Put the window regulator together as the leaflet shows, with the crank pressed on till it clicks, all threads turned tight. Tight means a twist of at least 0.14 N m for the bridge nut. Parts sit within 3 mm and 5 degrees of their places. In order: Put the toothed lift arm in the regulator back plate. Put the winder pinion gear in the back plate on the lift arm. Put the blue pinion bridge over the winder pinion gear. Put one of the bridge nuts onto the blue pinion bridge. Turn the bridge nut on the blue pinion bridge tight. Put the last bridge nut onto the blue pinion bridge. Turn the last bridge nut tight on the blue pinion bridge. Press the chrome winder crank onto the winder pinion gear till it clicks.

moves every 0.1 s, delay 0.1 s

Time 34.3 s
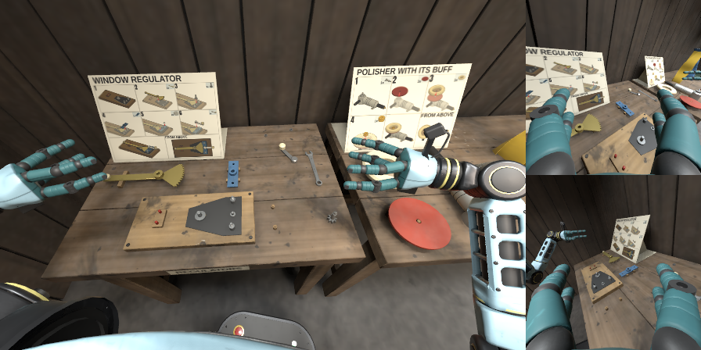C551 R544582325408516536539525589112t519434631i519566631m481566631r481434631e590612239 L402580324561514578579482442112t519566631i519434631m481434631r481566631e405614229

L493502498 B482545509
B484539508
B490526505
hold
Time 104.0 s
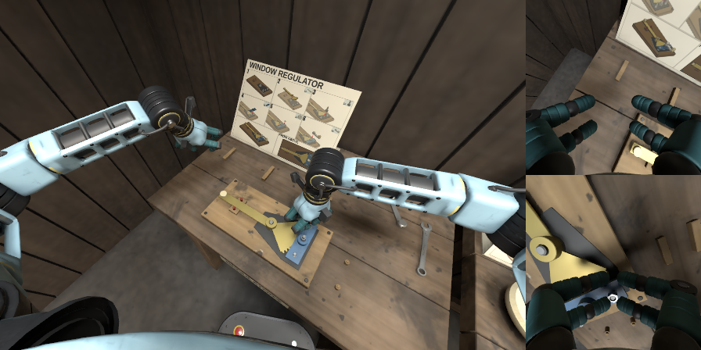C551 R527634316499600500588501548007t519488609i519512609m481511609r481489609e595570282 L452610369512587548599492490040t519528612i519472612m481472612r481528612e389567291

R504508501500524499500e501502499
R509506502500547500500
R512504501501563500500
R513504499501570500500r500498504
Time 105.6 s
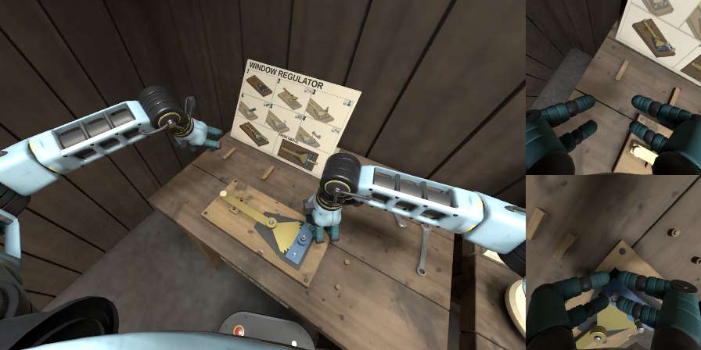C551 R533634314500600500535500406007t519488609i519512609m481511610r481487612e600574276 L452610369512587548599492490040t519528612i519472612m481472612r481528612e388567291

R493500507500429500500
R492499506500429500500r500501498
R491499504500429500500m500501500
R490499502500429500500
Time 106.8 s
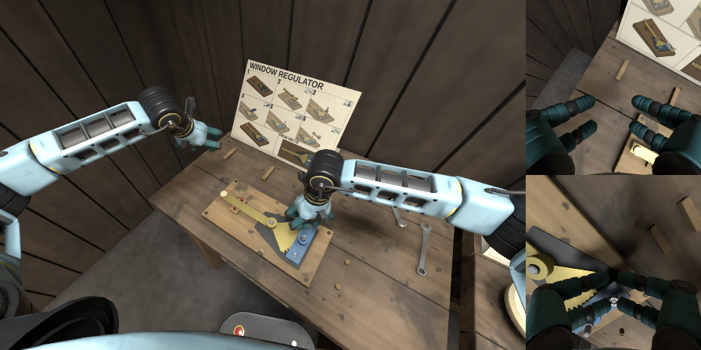C551 R528636317500600500599500516007t519488609i519512609m481512608r481490606e595571282 L452610369512587548599492490040t519528612i519472612m481472612r481528612e389567292

R513504496500572500500r500498504
R512504494501572500500
R511504491500572500500m500499502r500498505e508507491
R509504490500572499500
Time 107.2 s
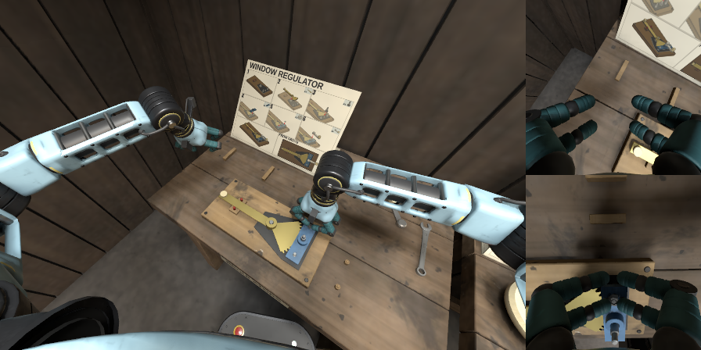C551 R532636316500600500576500436007t519488609i519512609m481512608r481490607e598574279 L452610369512587548599492490040t519528612i519472612m481472612r481528612e389567292

R506504488500573499500r500497506
R504504488500568499500
R503500491500548499500
R501496496500521499500m500499501r500497506
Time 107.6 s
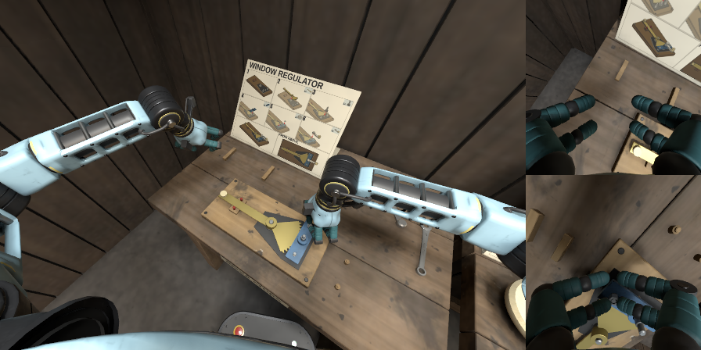C551 R534635312499600500503500400007t519488609i519512609m481512609r481490608e601576276 L452610369512587548599492490040t519528612i519472612m481472612r481528612e389567292

R501496502500485499500r500497505
R499497506500455499500
R498498508500437500500r500501498
R496499509500431500500m500500499r500502496
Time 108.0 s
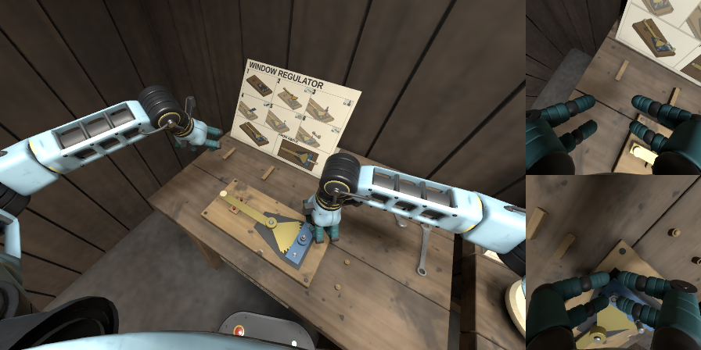C551 R533634313500600500535500406007t519488609i519512609m481511610r481487613e600575276 L452610369512587548599492490040t519528612i519472612m481472612r481528612e388567291

R494499508500429500500
R492499506500429500500
R490499504500429500500
R490499502500429500500
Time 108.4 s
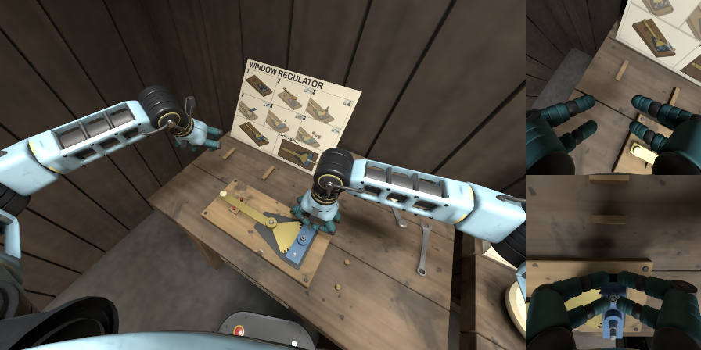C551 R531634316500600500590499456007t519488609i519512609m481511609r481489609e598573279 L452610369512587548599492490040t519528612i519472612m481472612r481528612e388567291

R489500499500429500500
R490500497500433501500
R493500497500454501500
R497499498500477501500
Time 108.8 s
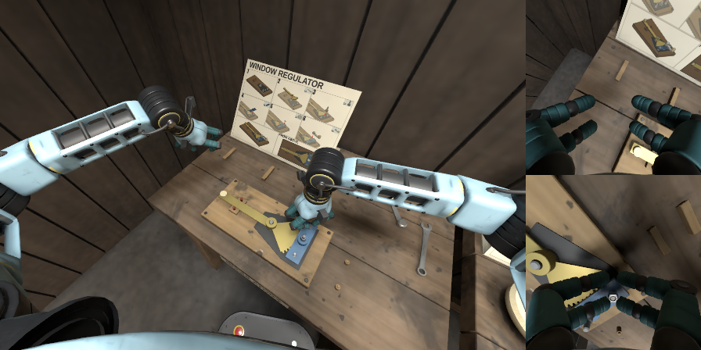C551 R527634316500600500590500543007t519488609i519512609m481511609r481489609e595570282 L452610369512587548599492490040t519528612i519472613m481472612r481528612e389567291

hold
hold
hold
R501505499
R502509499501504500500
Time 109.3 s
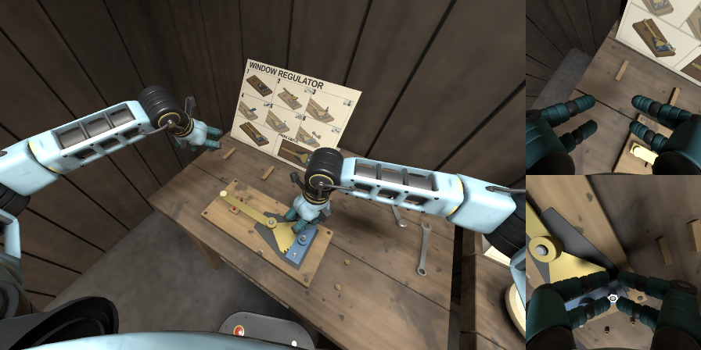C551 R527634316500600500588500548007t519488609i519512609m481511609r481489609e595570282 L452610369512587548599492490040t519528612i519472612m481472612r481528612e389567291

R505509500501524500500
R509506501500547500500e504504496
R512505501500564500500
R513505499500570500500m500500501r500499503
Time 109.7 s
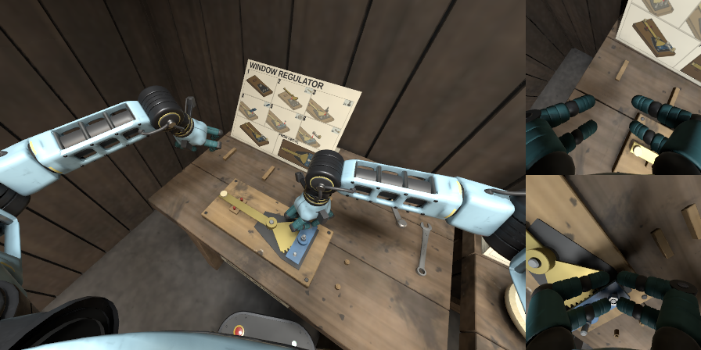C551 R528635317500600500597500526007t519488609i519512609m481511608r481489607e596572282 L452610369512587548599492490040t519528612i519472612m481472612r481528612e389567292

R512504496501571500500r500499504
R512504494501572500500
R510504492500572500500r500499505
R508504490500572500500r500498505
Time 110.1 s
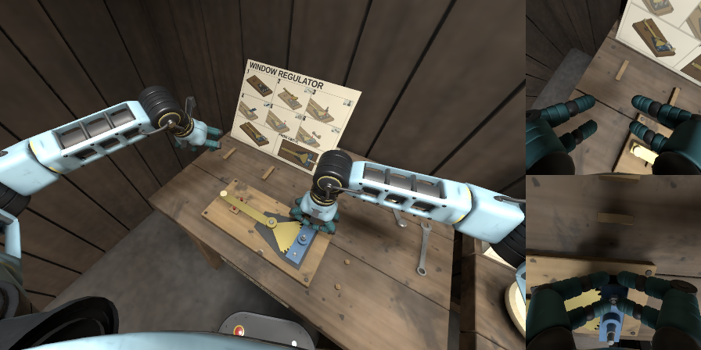C551 R532635316499600500576501435007t519488609i519512609m481511608r481490607e599574278 L452610369512587548599492490040t519528612i519472612m481472612r481528612e389567292

R506504489500571499500m500500502
R504504488500567499500r500497506
R503500491500547499500
R501496495499521499500r500496506
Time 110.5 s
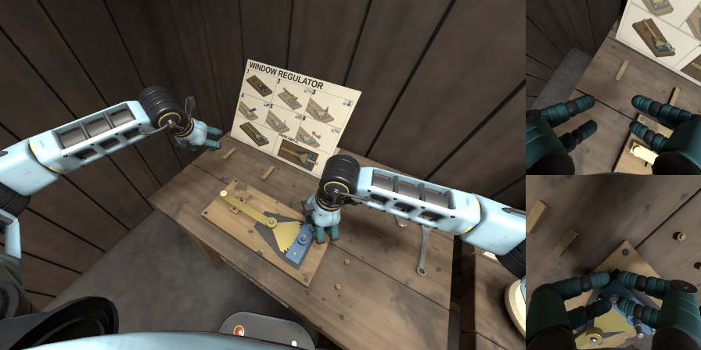C551 R533635313499600501511501401007t519488609i519512609m481512609r481490608e601577275 L452610369512587548599492490040t519528612i519472612m481472612r481528612e389567292

R501496501499484499500
R499497506500455499500m500499500
R497498509500437500500r500500498
R495498509500431500500m500500499r500502497
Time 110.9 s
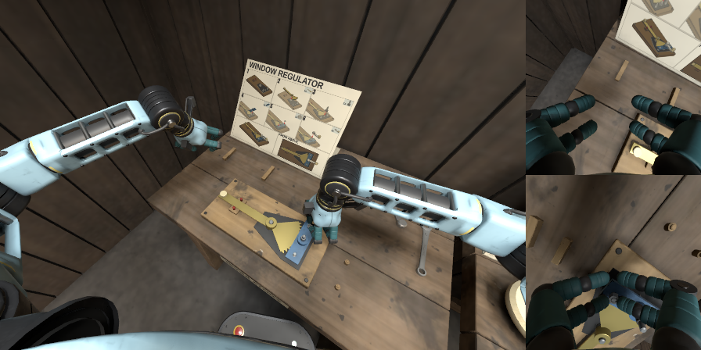C551 R534634312500600500515500401007t519488609i519512609m481512610r481487613e600577275 L452610369512587548599492490040t519528612i519472612m481472612r481528612e388567291

R494499507500429500500r500502496
R492499506501429500500e492490510
R491500504501429500500e492489510
R490499502500429500500
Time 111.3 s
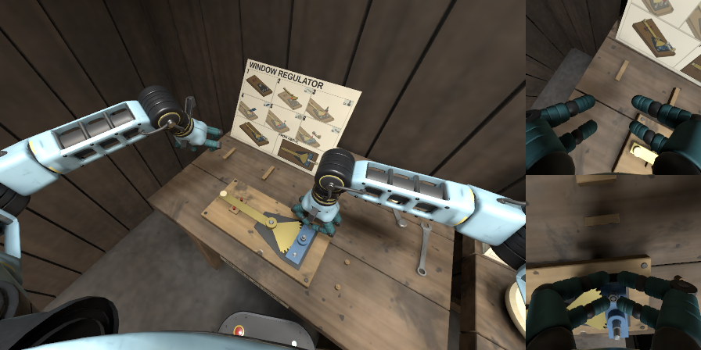C551 R531634316500600500585500447007t519488609i519512609m481511609r481489610e598574278 L452610369512587548599492490040t519528612i519472612m481472612r481528612e388567291

R489499499500429500500
R490500498500433500500
R493505497500453500500
R498509498500480501500
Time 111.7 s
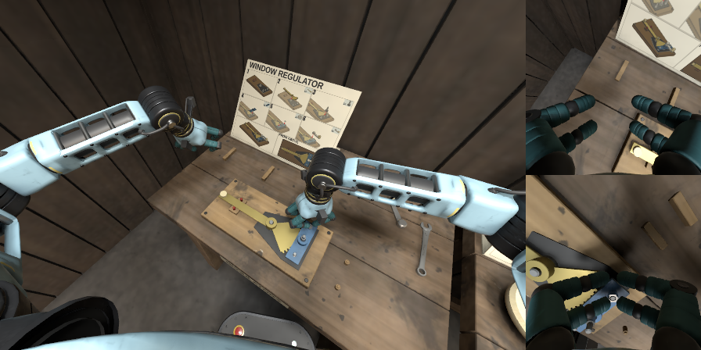C551 R528634316501600500596499529007t519488609i519512609m481512609r481489609e595571282 L452610369512587548599492490040t519528612i519472612m481472612r481528612e389567291

R504508500500517501500
R509506501501547501500
R512505501500565500500r500499503
R513504499500571500500
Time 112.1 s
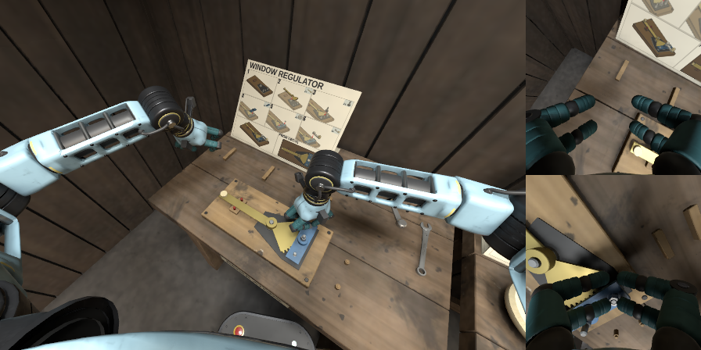C551 R528636317500600500596500526007t519488609i519512609m481512609r481489607e595572282 L452610369512587548599492490040t519528612i519472612m481472612r481528612e389567292

R513504496500572500500m500499501r500499504
R512504494501572500500r500498505
R510504491501572499500
R509504490500572499500r500498505
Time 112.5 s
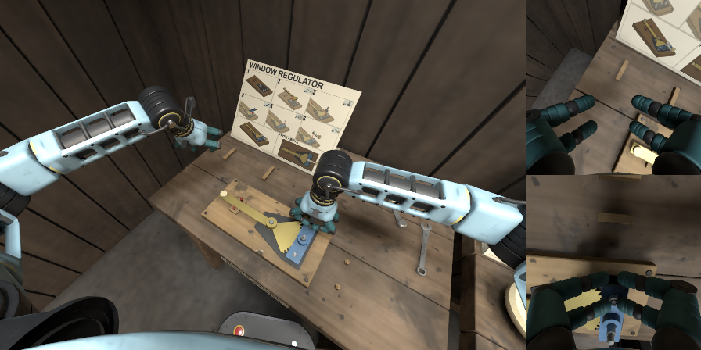C551 R531636316499600500583500444007t519488609i519512609m481512609r481490607e598574278 L452610369512587548599492490040t519528612i519472612m481472612r481528612e389567292

R506504488500572500500
R504504488500568500500r500497506
R503500491500548499500
R501496495499521499500
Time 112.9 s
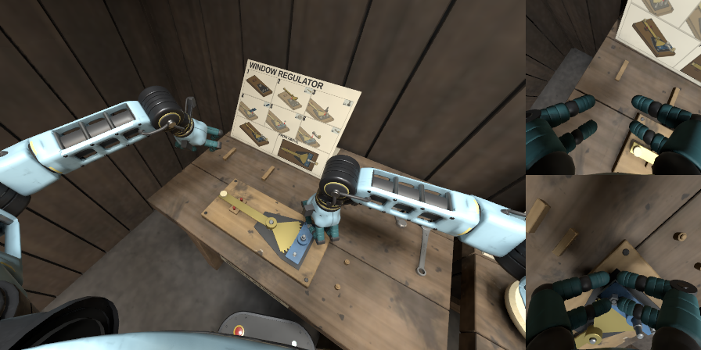C551 R533635313499600501512501401007t519488609i519512609m481512609r481490608e601578275 L452610369512587548599492490040t519528612i519472612m481472612r481528612e389567292

R501496502499485499500e498493505
R499496507500455499500m500499500r500498503
R498498509500437499500r500500499
R496498508500431500500m500500499r500502497
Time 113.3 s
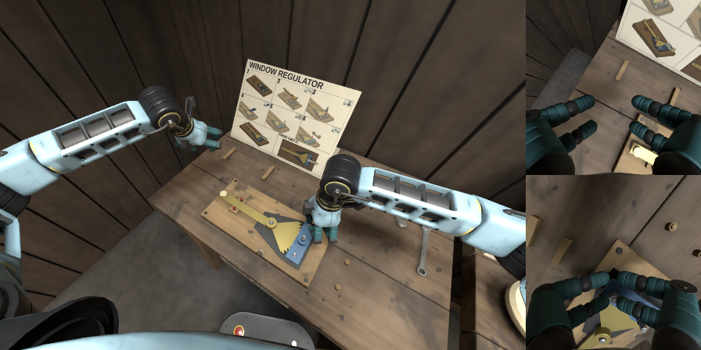C551 R533634313500600500525500403007t519488609i519512609m481511609r481487613e600576276 L452610369512587548599492490040t519528612i519472612m481472612r481528612e388567291

R494499507500430500500m500501500
R492499506501429500500r500501497
R490500504501429500500
R490500502500429500500r500500499
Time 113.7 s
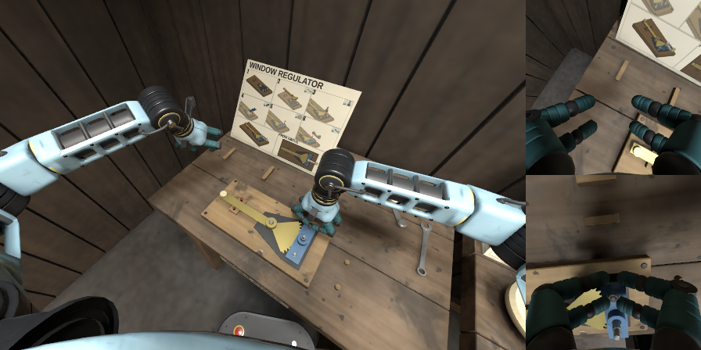C551 R531634316500600500585500447007t519488609i519512609m481511609r481488610e598574278 L452610369512587548599492490040t519528612i519472612m481472612r481528612e388567291

R489500499500429500500
R490499498500433500500
R493499497500453500500
hold
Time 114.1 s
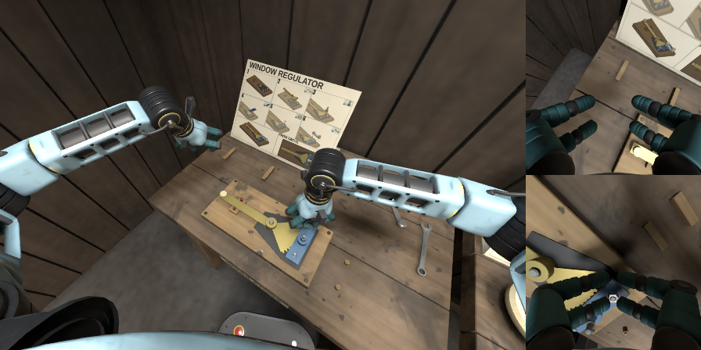C551 R527634316501600500593499538007t519488609i519512609m481512609r481488609e595571282 L452610369512587548599492490040t519528612i519472612m481472612r481528612e389567291

R500500498500493501500
R501500499
hold
hold
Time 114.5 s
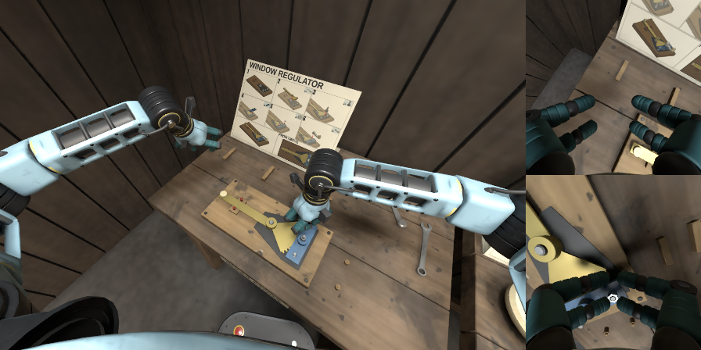C551 R527634316500600500587500549007t519488609i519512609m481512609r481488609e595571282 L452610369512587548599492490040t519528612i519472612m481472612r481528612e389567291

R500505499500501500500
R501509499500505500500
R504508500500525500500
R508505501500547500500
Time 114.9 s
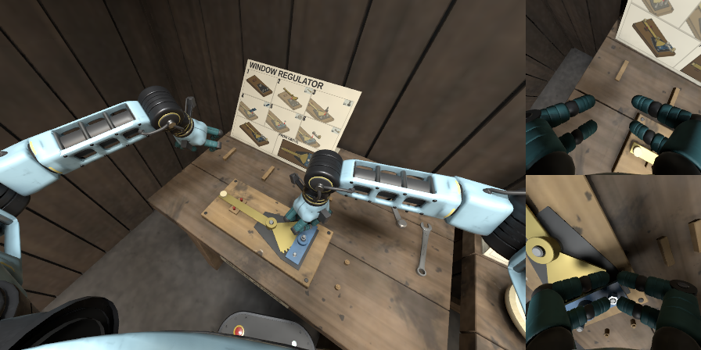C551 R527636316500600500589500545007t519488609i519512609m481512609r481489607e595572282 L452610369512587548599492490040t519528612i519472612m481472612r481528612e389567291

R512504501500564500500
R513504499501570500500m500499500r500499503
R512504496501572500500r500499504
R511503494500572500500e508507491
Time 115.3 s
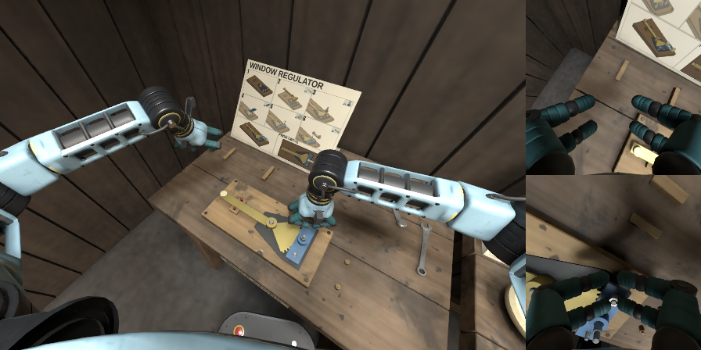C551 R530636317500600500599500483007t519488609i519512609m481512609r481489606e597574280 L452610369512587548599492490040t519528612i519472612m481472612r481528612e389567291

R510503492500571500500m500499501r500498505
R508504490500571499500r500498505
R506504488500571499500r500497505
R504503488500568499500m500498501
